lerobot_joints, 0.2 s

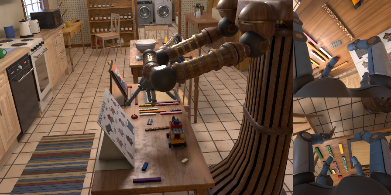R joints -8 67 95 121 -68 -98 -151, 373 -617 880, 0 1 -100, 78 63 0, 109, tips 0 -64 179, 63 0 179, 0 65 179, -65 0 179. L joints 28 78 -95 113 77 -90 9, 560 -4 917, 0 0 -100, -23 97 0, 50, tips 0 35 165, 143 0 160, 0 -35 165, -144 0 159. Torso joints 329. Base. Camera 510 1501 1598, 5 -92 -39, -100 -3 -4
{"right_j1.pos": -8.0, "right_j2.pos": 67.2, "right_j3.pos": 95.5, "right_j4.pos": 121.0, "right_j5.pos": -67.8, "right_j6.pos": -97.7, "right_j7.pos": -151.4, "right_grip.pos": 56, "right_thumb_x.pos": 0.0, "right_thumb_y.pos": -63.6, "right_thumb_z.pos": 178.6, "right_index_x.pos": 63.4, "right_index_y.pos": 0.0, "right_index_z.pos": 179.0, "right_middle_x.pos": 0.1, "right_middle_y.pos": 64.6, "right_middle_z.pos": 179.3, "right_ring_x.pos": -64.6, "right_ring_y.pos": 0.2, "right_ring_z.pos": 178.8, "left_j1.pos": 27.5, "left_j2.pos": 78.4, "left_j3.pos": -95.4, "left_j4.pos": 113.0, "left_j5.pos": 77.1, "left_j6.pos": -89.6, "left_j7.pos": 9.3, "left_grip.pos": 26, "left_thumb_x.pos": 0.0, "left_thumb_y.pos": 35.0, "left_thumb_z.pos": 165.0, "left_index_x.pos": 143.2, "left_index_y.pos": 0.0, "left_index_z.pos": 160.1, "left_middle_x.pos": -0.1, "left_middle_y.pos": -34.8, "left_middle_z.pos": 164.7, "left_ring_x.pos": -144.5, "left_ring_y.pos": 0.2, "left_ring_z.pos": 159.0, "t1.pos": 329.1, "forward.pos": 0.0, "left.pos": 0.0, "turn_left.pos": 0.0}

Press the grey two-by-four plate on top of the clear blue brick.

{"right_j1.pos": -8.2, "right_j2.pos": 66.9, "right_j3.pos": 95.8, "right_j4.pos": 121.1, "right_j5.pos": -67.3, "right_j6.pos": -97.4, "right_j7.pos": -151.2, "right_grip.pos": 56, "right_thumb_x.pos": 0.0, "right_thumb_y.pos": -63.3, "right_thumb_z.pos": 178.4, "right_index_x.pos": 63.3, "right_index_y.pos": 0.0, "right_index_z.pos": 178.7, "right_middle_x.pos": -0.3, "right_middle_y.pos": 65.0, "right_middle_z.pos": 179.3, "right_ring_x.pos": -64.5, "right_ring_y.pos": 0.5, "right_ring_z.pos": 178.7, "left_j1.pos": 24.6, "left_j2.pos": 78.4, "left_j3.pos": -96.5, "left_j4.pos": 110.0, "left_j5.pos": 76.8, "left_j6.pos": -88.1, "left_j7.pos": 3.8, "left_grip.pos": 26, "left_thumb_x.pos": 0.0, "left_thumb_y.pos": 35.6, "left_thumb_z.pos": 165.5, "left_index_x.pos": 147.2, "left_index_y.pos": 0.0, "left_index_z.pos": 157.1, "left_middle_x.pos": -0.3, "left_middle_y.pos": -34.8, "left_middle_z.pos": 165.0, "left_ring_x.pos": -146.3, "left_ring_y.pos": 0.2, "left_ring_z.pos": 157.7, "t1.pos": 329.3, "forward.pos": 0.0, "left.pos": 0.0, "turn_left.pos": 0.0}
